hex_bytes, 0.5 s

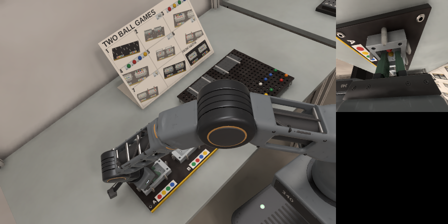R -195 745 335, 28 92 26, -67 0 74, 17. Base. Camera 751, -15 78 60, 98 19 0

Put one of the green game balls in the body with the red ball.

7007F070780083B801D09800800800
